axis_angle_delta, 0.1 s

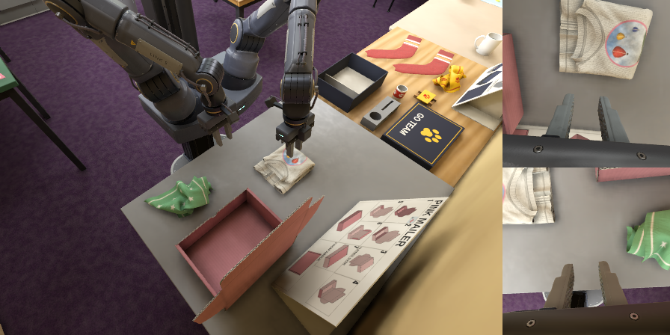R 345 -165 186, 12 4 -99, 0 -100 -4, 29. L 524 -35 186, 12 4 -99, 0 100 4, 29. Base. Camera 784 -478 832, -39 39 -83, 69 73 2

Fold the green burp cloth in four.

right position: -0.2 -0.4 0.5; rotation: -0.77 0.64 0.00 2.7
left position: 0.0 0.5 0.6; rotation: -1.00 0.00 0.01 2.3
base: 0.0 0.0 0.0
